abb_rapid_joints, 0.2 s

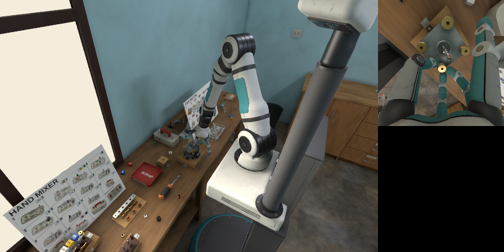R joints 30 26 135 24 15 38, 404 -170 121, 14 4 -99, -3 -100 -4, 22, tips 0 -19 145, 98 -32 141, 14 13 145, -6 17 145, -90 -29 144. Torso joints 742. Base. Camera -21 662 958, 41 -69 -60, -85 -52 2
MoveAbsJ [30.3,25.7,135.2,24.0,14.7,38.4], vmax, fine, tool0;
g_MoveTo 22.0;
Set_thumb [0.0,-19.5,145.0];
Set_index [98.3,-32.0,141.1];
Set_middle [13.7,13.4,145.1];
Set_ring [-6.4,17.2,145.0];
Set_little [-90.2,-29.3,144.1];
Set_torso [741.6];
Set_base [0.0,0.0,0.0];

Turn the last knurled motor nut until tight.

MoveAbsJ [30.4,26.1,134.3,22.7,16.3,30.2], vmax, fine, tool0;
g_MoveTo 23.3;
Set_thumb [0.0,-19.5,146.0];
Set_index [105.3,-34.0,136.1];
Set_middle [13.7,15.4,146.1];
Set_ring [-9.4,18.2,146.0];
Set_little [-99.2,-32.3,139.1];
Set_base [0.1,0.0,0.0];
